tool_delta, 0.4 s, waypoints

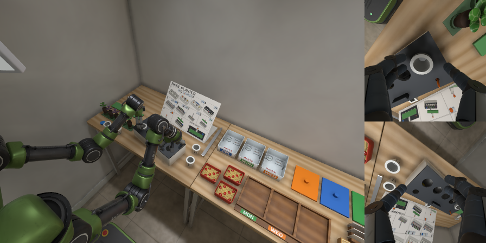R -39 771 576, -9 98 17, -99 -7 -10, 73, tips 0 -46 146, 12 45 147, -12 44 147. L -260 847 833, -1 100 -2, -14 1 99, 71, tips 0 45 145, 12 -44 147, -12 -44 147. Base. Camera 976, 2 71 71, 100 -2 0

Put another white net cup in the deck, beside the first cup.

R500501500500500500501t500500500i500500500m500500500 L650555483500499478513t500507501i500494500m500494500 B500500500
